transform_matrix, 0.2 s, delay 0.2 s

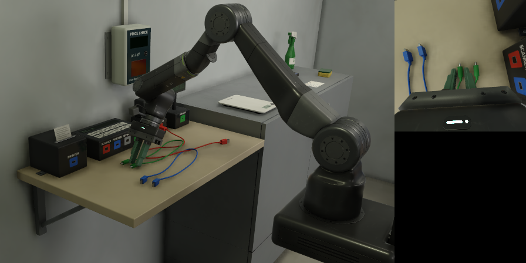R 676 59 20, 3 49 -87, 100 -6 0, 19. Camera -220 1129 616, 50 -80 -33, -84 -55 5
matrix: 0.056 0.998 0.032 0.676 0.869 -0.064 0.491 0.059 0.492 0.001 -0.871 0.020; gripper: 0.019

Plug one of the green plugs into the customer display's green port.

matrix: 0.055 0.998 0.034 0.676 0.869 -0.065 0.491 0.059 0.492 0.002 -0.871 0.016; gripper: 0.000
